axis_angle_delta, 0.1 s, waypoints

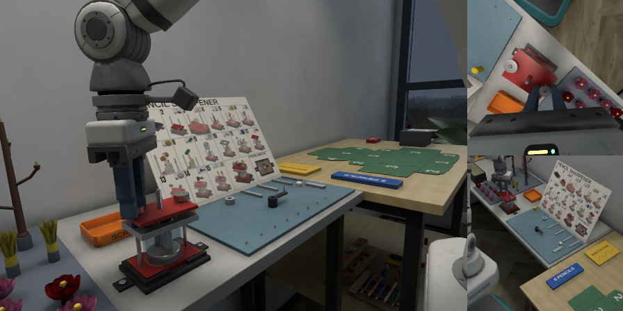R 515 244 110, 0 1 -100, -55 84 1, 23. Camera 184 458 245, 57 -80 -19, -82 -58 -5

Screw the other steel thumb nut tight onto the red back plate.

position: -0.1 0.1 0.1; rotation: -0.01 -0.01 -1.00 15.3; gripper: 0.0
